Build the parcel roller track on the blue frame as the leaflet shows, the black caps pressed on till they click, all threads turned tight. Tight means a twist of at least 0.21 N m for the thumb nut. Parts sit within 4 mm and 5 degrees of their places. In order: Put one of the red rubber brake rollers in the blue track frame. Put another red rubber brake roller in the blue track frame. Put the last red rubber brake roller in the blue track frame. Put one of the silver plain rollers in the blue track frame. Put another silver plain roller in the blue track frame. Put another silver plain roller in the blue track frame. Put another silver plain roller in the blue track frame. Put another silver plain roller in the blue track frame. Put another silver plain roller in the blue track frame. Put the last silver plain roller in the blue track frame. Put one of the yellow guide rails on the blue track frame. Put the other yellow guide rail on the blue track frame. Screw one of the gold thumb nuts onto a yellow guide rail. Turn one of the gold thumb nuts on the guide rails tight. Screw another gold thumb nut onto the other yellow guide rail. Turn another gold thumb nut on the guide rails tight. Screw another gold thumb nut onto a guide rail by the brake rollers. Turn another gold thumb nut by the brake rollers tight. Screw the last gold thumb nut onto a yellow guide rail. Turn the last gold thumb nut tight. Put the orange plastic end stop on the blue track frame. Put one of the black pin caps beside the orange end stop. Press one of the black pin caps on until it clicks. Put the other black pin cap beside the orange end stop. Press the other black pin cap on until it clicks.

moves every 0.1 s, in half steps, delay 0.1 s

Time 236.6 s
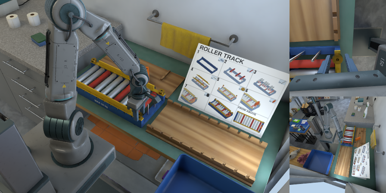C544 R497707433501600500469501405040e446578418

R500500500500376500500
R500500500500376500500
R500500500500376500500
R500500500498376501500
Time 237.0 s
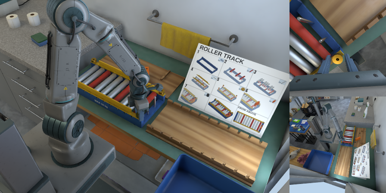C544 R497707433500600501555501417040e449577413

R500498500500376500500
R500500500500376500500e505498491
R500500500500376500500
R500500500500376500500
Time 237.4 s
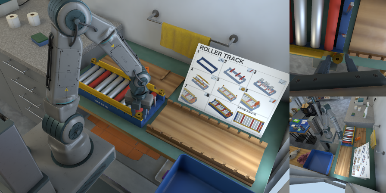C544 R496707433500600501600501491040e451577411

R500500500500376500500
R500500500500376500500
R501500502500374500500
R500500500500376500500
